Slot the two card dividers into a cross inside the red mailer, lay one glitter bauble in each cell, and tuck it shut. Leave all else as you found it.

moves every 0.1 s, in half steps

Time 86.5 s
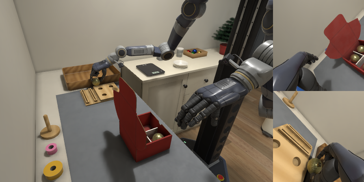C530 R440619489468595506415474454029t515515624i515575625m506544574r490540566l479539559e552580520 L543572338477597488595525521096t515512623i521394624m504394625r487393622l472396602e628584373

Rt500506499
Rt500507499i500494499m500500497r500500497
Rm500500497r500500497l500500498
Rm500500497l500501498
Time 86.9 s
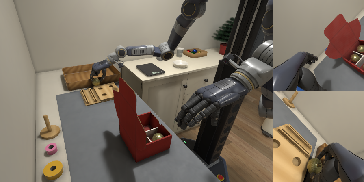C530 R440619489468595506415474454028t515516624i515574625m506544570r490540562l479539556e552580520 L543572338477597488595525521096t515512623i521394624m504394625r487393622l472396602e628584373

Rm500500497r500501498l500501498
R509488491500498500500
R519470474499496497500
R534464450500492496500m500500499r500501499l500500499
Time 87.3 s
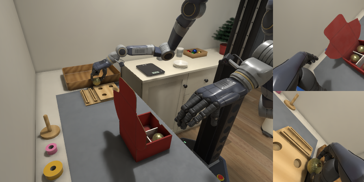C530 R441616486469595505415475453028t515516624i515574625m506544567r490541560l478540554e553580520 L543572339477597488595525521096t515512623i521394624m504394625r487393622l472396602e628584373

R546472429499488493500
R556480418499484493500e508506488
R557482416500484491500e505506489
R557482416500486491500e498504486
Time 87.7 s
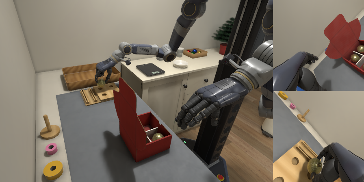C530 R451612471473596502419479445028t515516624i515574625m506544566r490542559l478540554e555582517 L543572338477597488595525521096t515512623i521394624m504394625r487393622l472396602e628583373

R558482415500484491500e495502487
R557482416500484491500e490500488
R557484416498484490500e484500488
R556482418498486490500e479498488
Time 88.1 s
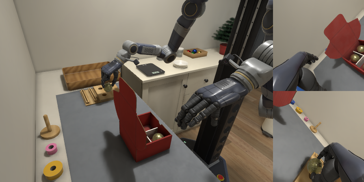C530 R465608450481598499425485435028t515516624i515574625m506544566r490542559l478540554e553583514 L543572338477597488595525521096t515512623i521394624m504394625r487393622l472396602e628584373

R556482418500486491500e473494487
R557482416500484491500
R555482416498484490500
R556482418498484490500
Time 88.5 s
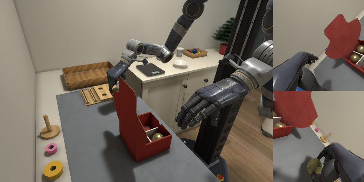C530 R478604431488599497432490427027t515516624i515574625m506544566r490542559l478540554e547581510 L543572338477597488595525521096t515512623i521394624m504394625r487393622l472396602e628584373

R558482419499484493500
R559486420500484491500e460484473
R565488423499480488500e458482473
R569492427498476486500e463484471
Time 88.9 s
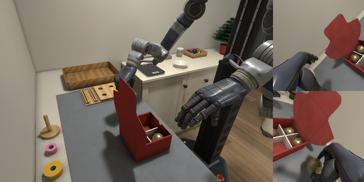C530 R489601415494600496441494420027t515516624i515574625m506544566r490542559l478540554e538578504 L543572338477597488595525521096t515512623i521394624m504394625r487393622l472396602e628584373

R574496431499474484500e469486467
R575498434497472483500e472484466
R574500436497472483500
R563502440498476486500
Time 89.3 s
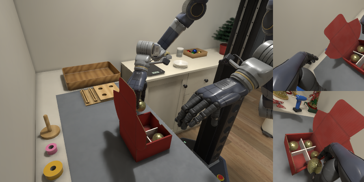C530 R508601398509600496460500408027t515516624i515574625m506544566r490542559l478540554e532575496 L543572338477597488595525521096t515512623i521394624m504394625r487393622l472396602e628584373

R545504444500484491500
R527504460
R511502481498498499500
hold
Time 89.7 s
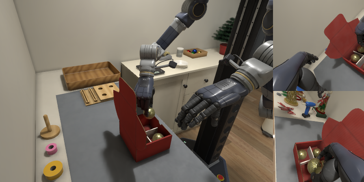C530 R515602389513599497467502406027t515516624i515574625m506544566r490542559l478540554e529572489 L543572338477597488595525521096t515512623i521394624m504394625r487393622l472396602e628584373

hold
hold
hold
R501530503
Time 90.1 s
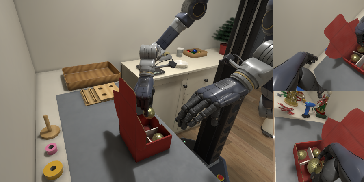C530 R515602389513599496467501406027t515516624i515574625m506544566r490542559l478540554e529573490 L543572338477597488595525521096t515512623i521394624m504394625r487393622l472396602e628584373

R498560504
R500568504
R501558503500500500500t499506500i501494500
R501544503e505504503
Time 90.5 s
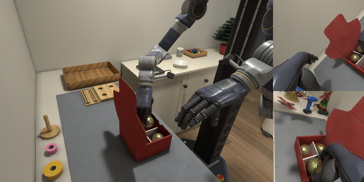C530 R514614389514599497467501406027t515516624i515574625m506544566r490542559l478540554e534576491 L543572338477597488595525521096t515512623i521394624m504394625r487393622l472396602e628584373

R501530503
R501526503
R502526501
R502514501
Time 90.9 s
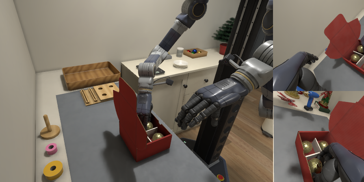C530 R514622389514599497467501405027t514517625i515574626m506544566r490542559l478540554e535577491 L543572338477597488595525521096t515512623i521394624m504394625r487393622l472396602e628584373

hold
hold
Rt501505499i501495499
Rt500502500i500498500
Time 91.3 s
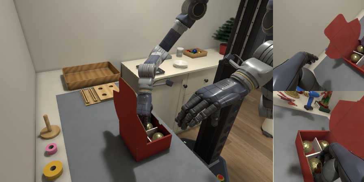C530 R514623389514599497467501406027t514517625i515574626m506544566r490542559l478540554e535577491 L543572338477597488595525521096t515512623i521394624m504394625r487393622l472396602e628584373

Rt500499500i500501500
Rt500498500i500502500
Rt500497500i500503500
Rt500497500
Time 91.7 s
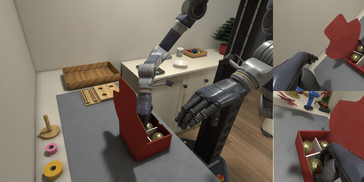C530 R514623389514599497467501406030t514515624i515576626m506544566r490542559l478540554e535577491 L543572338477597488595525521096t515512623i521394624m504394625r487393622l472396602e628584373

Ri500502500
hold
R501496503
R501472503
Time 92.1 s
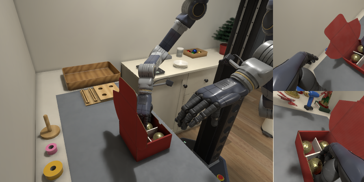C530 R514622389514599497467501405033t514513625i515578626m506544566r490542559l478540554e535577491 L543572338477597488595525521096t515512623i521394624m504394625r487393622l472396602e628584373

R499442502
R497422505t500501500i500501500m500500502r500500502l500500502
R495414515498500499500t501503500m500500505r500500503l500499504
R487426540487500498500m500500506r499500503
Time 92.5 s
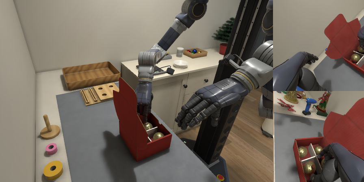C530 R514607390514599496467501406033t514513625i515578626m506544569r490542561l478540555e532575491 L543572338477597488595525521096t515512623i521394624m504394625r487393622l472396602e628584373

R475444564477500497500t501502500m500500505r500500502l501499503e530518562
R468456578472500498500i500499500r500500502e545524567
R467460580474500498500r500500502l501500502e552524557
R474466567479500498500m500500501e546520538
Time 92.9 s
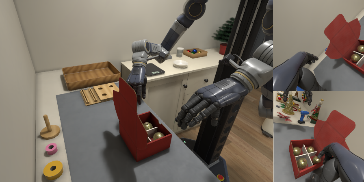C530 R507596405515596477467483407031t514515625i515578626m506544573r490542564l479539558e541580505 L543572339477597488595525521096t515512623i521394624m504394625r487393622l472396602e628584373

R480474550483500498500r500499501l500500501e532512525
R489486528491500500500r500499501
hold
Rr500499501
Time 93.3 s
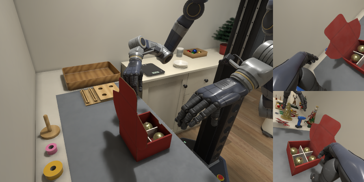C530 R504593412515594469467476409030t514515625i515578626m506544574r490541565l479539559e546582508 L543572338477597488595525521096t515512623i521394624m504394625r487393622l472396602e628584373

R502500501
hold
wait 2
R503500504
hold
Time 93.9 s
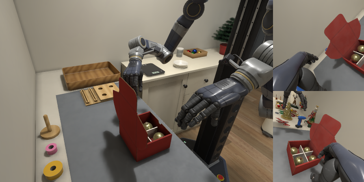C530 R504593412515594470467476409030t514515625i515578626m506544574r490540566l479539559e546582508 L543572338477597488595525521096t515512623i521394624m504394625r487393622l472396602e628584373

R502500501
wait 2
Ri500501500
Rt500495501i501508501m499501510
Rt500485501i504515501m498510531
Rt501477499i505522499m499538546
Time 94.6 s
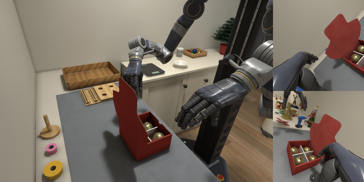C530 R504593412515594470467476409041t514509625i516586627m506544587r490540566l479539559e546582508 L543572338477597488595525521096t515512623i521394624m504394625r487393622l472396602e628584373

Rt501478498i506519498m500553540
Ri505513498m502546519
Rm502526503
Rm501514499
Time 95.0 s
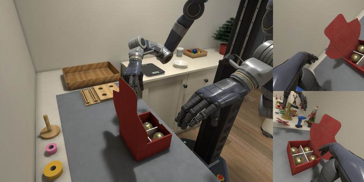C530 R504593412515594470467476409096t515488623i523605624m506598626r490540566l479539559e546582508 L543572338477597488595525521096t515512623i521394624m504394625r487393622l472396602e628584373

Ri501501500
hold
Li501500500r500505501
Lm501500500r500528499l501515506
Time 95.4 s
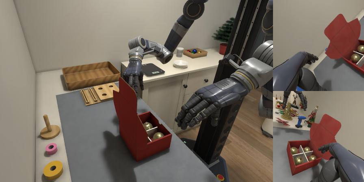C530 R504593412515594470467476409096t515488623i524606624m506606625r490540566l479539559e546582508 L543572338477597488595525521096t515512623i521394624m504394625r487394622l472396602e628584373

Li502500500m502500500r501560478l505546502
Lr502558452l507563477
Lr504534448l506547454
Lr502508467l504518458
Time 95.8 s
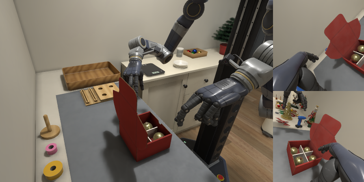C530 R504593412515594470467476409096t515488623i524606624m506606625r490540566l479539559e546582508 L543572338477597488595525521096t515512623i523395624m506394625r490458588l477454593e628584373

Ll500500480
Lr500499497l501500496
R497496501497504496500t500512501i500493501m500493500 L498500499504498502500t500494501i501510501m500507500r500500499l500500497
R488492501494512490500t500517501i500488501m500488500 L488500497513496504500t500488501i501515501m500512500
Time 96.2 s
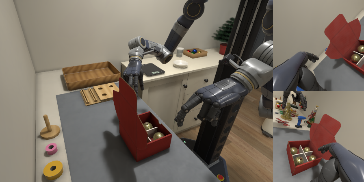C530 R504593412515594469466476409096t515488623i524606624m506606625r490540566l479539559e547582508 L543572338477597489595525521096t515512623i523395624m506394625r490460567l479462562e628584373

R479488501492518485500t500515501i500487501m500488500 L480502495522494504500t500488501i500514500m500512500
R472486498489522481500t499513500i500489500m500488500 L475504492529492505500t500487500i500511500m500512500
R468484498487524480500t499514500i500489500m500488500 L473504491531490509500t500488500i500512500m500512500
R470484498490526479500t500513500i500490500m500488500 L473506491531490509500t500487500i500513500m500512500
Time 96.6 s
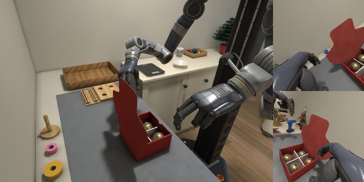C530 R498590411522588459448475418063t515510624i524587626m506588625r490540566l479539559e546582507 L537574337473596508592524532066t515494624i524415625m506412625r490460566l478461560e625582369

R471484499490526479500t500512500i500489500m500488500 L473504491531492509500t500488500i500512500m500512500
R471484499487526480500t500509500i500489500m500488500 L473504491531492509500t500489500i500512500m500512500
R471484499487526480500t500509500i500488500m500488500 L473506491530490506500t500490500i500511500m500512500
R471484499487526480500t500504500i500491500 L473506491530490506500t500491500i500505500m500511500
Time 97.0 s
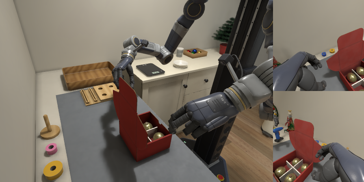C530 R491586410526580447429478433035t515523624i524573626m506573625r490540566l479539559e546582506 L530575335466590528588519544037t515480624i524431625m506427625r490460566l478461560e622580366

R470484498487526480500t501503499i500497499m500498499r500500499l500500499 L473506491531490509500t500491500i500504500m500505500
R471486499488524479500t500499500i500497500m500498500r500501500l501500500 L473506491531490509500t500497500m500504500
R471484499488524479500t500499500i500498500m500499500 L472508493531490509500t500497500
R471484499487526480500t500504500i500496500m500497500r500500499l500500499 L473508491531490509500t500497499i500503499m500504499r500500499
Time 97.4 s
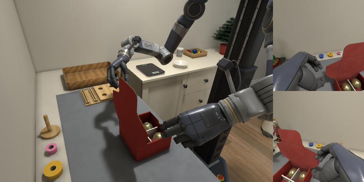C530 R485583409528572436417485447029t515525624i524569625m506569625r490540566l479539559e546582504 L524576334459580544584514553025t515474624i524435625m506433625r490460566l478461560e619580365

R471484499489526481500t500501500i500498500r500499500l500500501 L473508491530490506500t500499500i499500500m501501500r500499500
R474484498490526479500t500501500m500499500l500500501 L473506491530490506500t500499500i500499500
R476486499489524481500t500504499i500497499m500497499r500500499l500500499 L474506494530492508500m500499500
R480488499490520484500t500501500i500499500m500499500r500501500l500500499 L480506495523492507500
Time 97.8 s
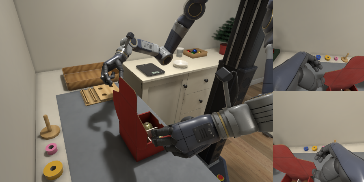C530 R478579407524561424406496467024t515527624i524565625m506567625r490540566l479539560e545582502 L517577332451563560579503561022t515472624i524435625m507435625r490459566l478461560e616579364

R487490500494514490500t500504499i500497499m500498499r500501499l500500499 L487504498515494505500
R496494500497506496500t500503500m500499500r500500498l500500498 L496500500r500501500
R499498502498502499500t500499500i500501500m500500501r500500501l500500501
Rt500502500i500499500m500499500r499500500l501500500 L501498503500500500500
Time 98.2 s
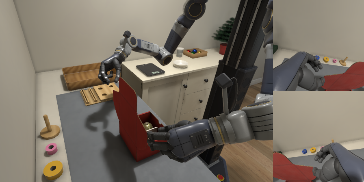C530 R476578407521557421403500474019t515531624i524563625m506565625r490540564l478539558e545582502 L515578332448557563577500563022t515472624i524434625m506435625r490460566l478461560e616579364

Rt500498501i500502501m500500501r500500502l500500502
R504502497r500500501l500500501 L499502506
R506510487l500500501 L493508514
R511516478e495498497 L488514521
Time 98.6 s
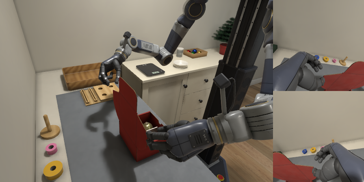C530 R476579406521557421403500474021t515529625i524565625m506565626r490540566l478539560e545582501 L514579333448557563577500563022t515472624i524434625m506435625r490460566l478461560e615579365

R510518476 L486518524500498500500e503504508
R509516478 L486518524
R511516477 L488518525
R511518477 L486518524
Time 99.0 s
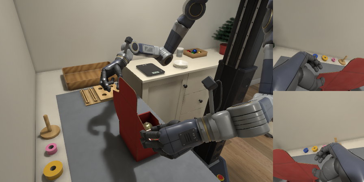C530 R478583400522557421404500474022t515529625i524565625m506565626r490540566l479539560e545582500 L510583338447557563577500564022t515472624i524434625m506435625r490460566l478461560e616581368

R510518476502502501500 L486516524500498500500
R507514481 L489514522
R506506492500500500500 L495506511
R503500499
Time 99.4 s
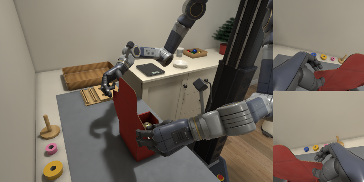C530 R479586396521558421403500474022t515529625i524565625m506565626r490540566l479539560e545582498 L508586342447557562576500565022t515472624i524434625m506435625r490460566l478461560e616582370

hold
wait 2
Rt500503500i500497500m500496500 Lt500498500i500502500m500502500
Rt500506500i500495500m500494500 Lt500495500i500505500m500504500
Ri500495500m500494500 Lm500504500
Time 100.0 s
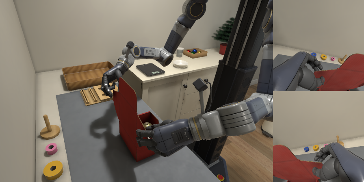C530 R479586396521558421403500474014t515532625i524562626m506561626r490540566l479539560e545582498 L508586342447557562576500565017t515469624i524437625m506437625r490460566l478461560e615582370

Rt500505500i500494500m500494500 Lt500496500i500505500m500504500
Rt500505500i500494500m500494500 Lt500496500i500505500m500504500
Rt500505500i500494500m500494500 Lt500496500i500505500m500504500
Rt500505500i500494500m500494500 Lt500496500i500505500m500505500
